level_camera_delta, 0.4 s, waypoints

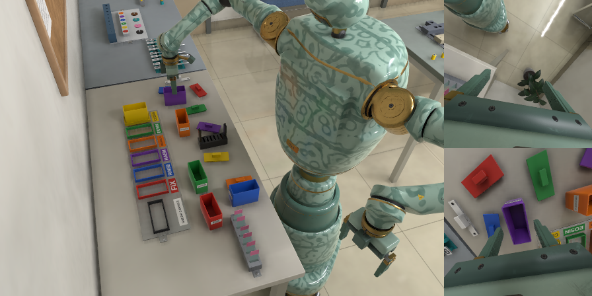R -204 954 1313, 0 100 -1, 18 -1 -98, 65. L 352 862 480, -1 100 0, 53 1 -85, 110. Base. Camera 1039, 0 71 70, 100 0 0

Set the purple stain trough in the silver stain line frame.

R501525499500500500500 L500500500 B500500500
